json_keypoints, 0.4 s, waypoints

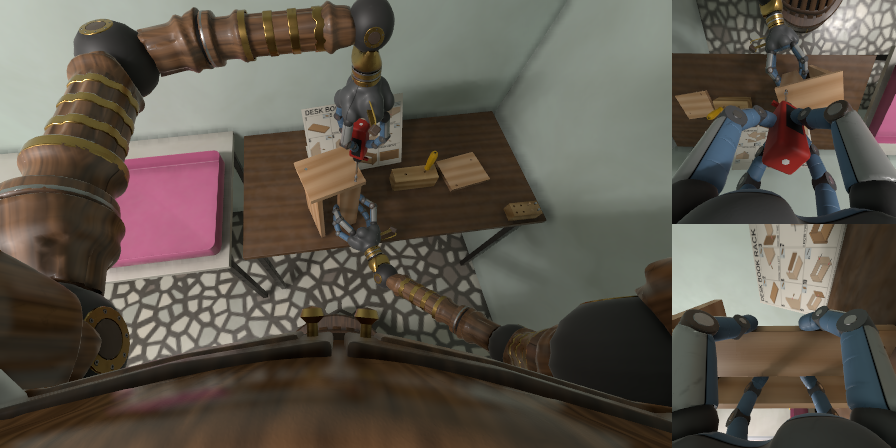R 596 -37 151, 90 44 0, -31 64 -70, 101, tips 0 -62 177, 52 -12 176, -8 59 177, -59 9 177. L 611 -53 502, -1 -2 -100, -81 58 0, 34, tips 0 27 176, 23 -4 176, -7 -27 177, -30 4 178. Base. Camera 96 1 1078, 42 1 -91, 2 -100 0
{"right": {"points": [487.9, -89.2, 151.0, 614.8, -75.7, 193.6, 576.9, 2.5, 108.8], "thumb": [0.0, -62.0, 177.5], "index": [51.8, -11.6, 175.7], "middle": [-7.7, 59.0, 177.2], "ring": [-58.6, 9.2, 177.2]}, "left": {"points": [612.2, -50.7, 622.3, 588.9, -37.4, 502.2, 632.9, -69.0, 502.4], "thumb": [0.0, 26.9, 176.4], "index": [23.1, -4.5, 175.9], "middle": [-6.9, -26.9, 177.0], "ring": [-30.5, 4.2, 178.1]}, "base": [0.0, 0.0, 0.000]}

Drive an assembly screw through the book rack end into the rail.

{"right": {"points": [489.0, -91.8, 149.7, 613.0, -71.2, 187.3, 579.3, -4.4, 112.1], "thumb": [-2.0, -30.2, 167.5], "index": [16.6, 24.6, 159.6], "middle": [24.3, 14.9, 157.1], "ring": [-12.6, -23.8, 156.1]}, "left": {"points": [612.1, -50.3, 612.3, 594.5, -41.9, 492.2, 626.0, -65.3, 492.4], "thumb": [0.0, -3.8, 156.5], "index": [-16.3, 3.1, 145.8], "middle": [3.3, 18.1, 143.0], "ring": [18.2, -2.4, 142.1]}, "base": [-0.1, 0.0, 0.000]}
